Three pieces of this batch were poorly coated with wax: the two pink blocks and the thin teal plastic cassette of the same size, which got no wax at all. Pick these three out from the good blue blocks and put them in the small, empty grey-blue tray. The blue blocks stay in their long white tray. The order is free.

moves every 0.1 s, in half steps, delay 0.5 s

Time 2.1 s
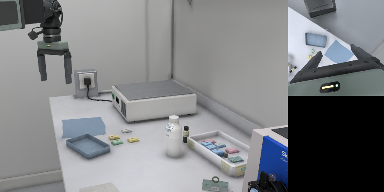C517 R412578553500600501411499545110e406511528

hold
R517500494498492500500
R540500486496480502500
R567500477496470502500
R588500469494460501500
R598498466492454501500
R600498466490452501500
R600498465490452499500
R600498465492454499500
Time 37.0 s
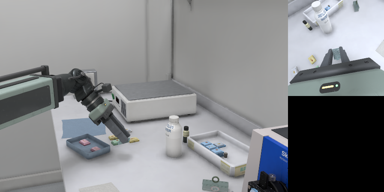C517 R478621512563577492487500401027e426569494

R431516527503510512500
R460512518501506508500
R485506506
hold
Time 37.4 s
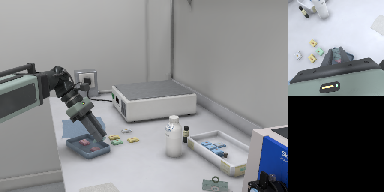C517 R455624521556581487477500403027e411569505

hold
hold
hold
R500508500501500508500
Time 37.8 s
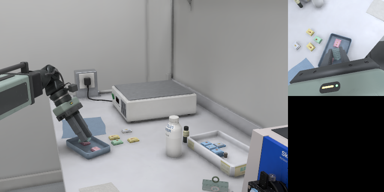C517 R443626526550585485471500404027e403569512

R500516498504498515500
R500522498506498521500
R500524498507500525500
R502524500507500527500
R500520500507500527500
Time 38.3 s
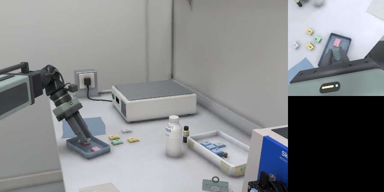C517 R443627526549586485471500404027e403569512

R500516500508500523500
R500510500506500517506
R500506500503500510500
R500502500
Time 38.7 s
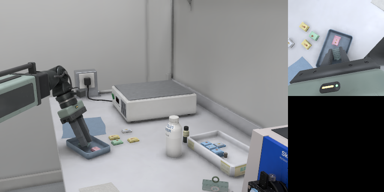C517 R443631526535593489471500404027e410569510

hold
hold
hold
hold
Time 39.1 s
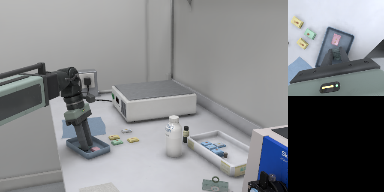C517 R443634526521598494472500404027e419569507

hold
R500494500497500490500
R500488500494500481500
R498482500493500475500
R500474500491500469500
R500468500491500467500
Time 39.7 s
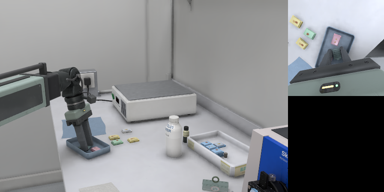C517 R443635526520598494471500404033e420569507

R500464500491500467500
R506458499489500467500
R510454497489500467540
R515450496491500467540
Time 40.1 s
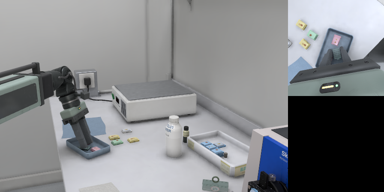C517 R443632526534593490471500404033e414569509

R519446494491500467540
R521442494489500467540
R519442496489500469540
R517448496493500473527
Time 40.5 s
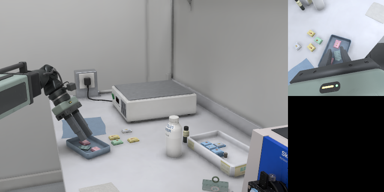C517 R444623525556581483471500404033e402569512

R512458497494500479500
R506476499
R502492500498500496500
hold
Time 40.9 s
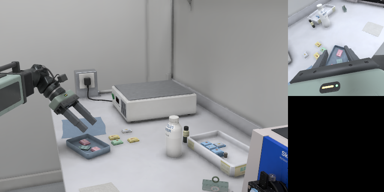C517 R448612524573564478471500404073e395569514

hold
hold
hold
hold
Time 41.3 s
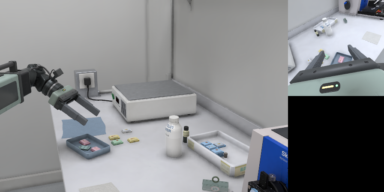C517 R450605524580554476471500404090e392569515

hold
hold
hold
hold
